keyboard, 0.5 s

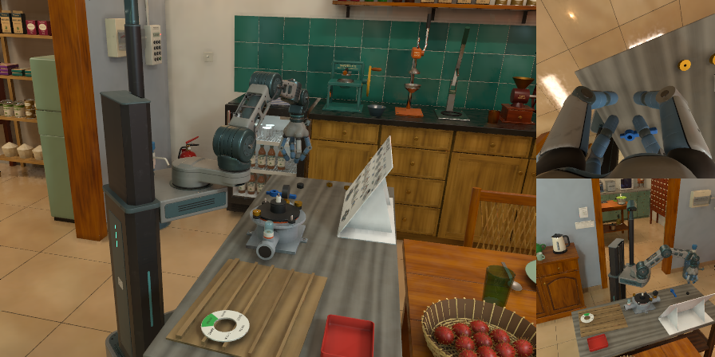R 132 584 1910, 0 100 0, 18 0 -98, 42, tips 0 -30 158, 31 0 157, 0 31 158, -30 0 157. Base. Camera 705, 1 34 94, 100 -3 0

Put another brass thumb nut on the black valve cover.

> d104 f37 s19 q5
